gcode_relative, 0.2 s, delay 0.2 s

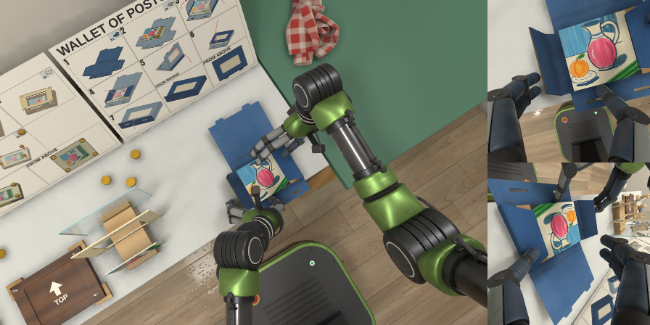R 515 -118 71, -14 70 -70, 13 71 69, 92, tips 0 -54 146, 12 55 147, -12 56 147. L 438 -16 25, 44 -5 -90, -33 -94 -11, 85, tips 0 52 146, 12 -51 147, -12 -51 147. Base. Camera 386 35 944, 17 -9 -98, -50 -87 0

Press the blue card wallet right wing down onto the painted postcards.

T1 G91 G1 X0.0 Y0.0 Z0.0 A0.0 B0.0 C0.0 S102.2
T1 M100 (thumb) 0.0 -1.0 -1.0
T2 G91 G1 X0.0 Y0.0 Z0.0 A0.0 B0.0 C0.0 S89.4
